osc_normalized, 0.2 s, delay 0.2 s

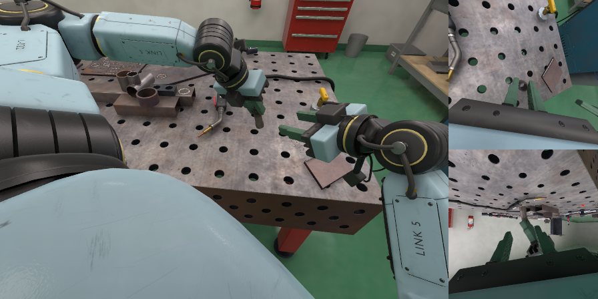R 404 240 201, 12 89 -43, -97 2 -23, 46. L 413 358 169, 55 -11 -83, 25 -92 29, 19. Camera 71 63 478, 43 54 -72, 78 -62 0

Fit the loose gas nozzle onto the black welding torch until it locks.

[0.005, 0.033, -0.016, 0.000, 0.000, 0.000, 0.16, -0.015, -0.054, 0.050, -0.040, -0.039, -0.027, 0.99]
